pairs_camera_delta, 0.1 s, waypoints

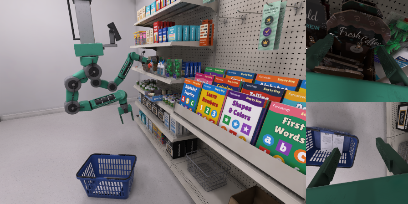R -221 167 1468, 16 92 35, 92 -27 29, 83. L 5 -434 1837, 90 17 40, 34 28 -90, 104. Base. Camera 1137, -3 -95 -30

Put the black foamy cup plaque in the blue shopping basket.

R: position x=+0 y=+0 z=+0 rotation rx=-0.3 ry=-0.2 rz=-0.3 | L: position x=+7 y=-11 z=+0 rotation rx=+2.0 ry=+1.4 rz=-4.7 | base forward=+0 left=+0 turn_left=+0.0
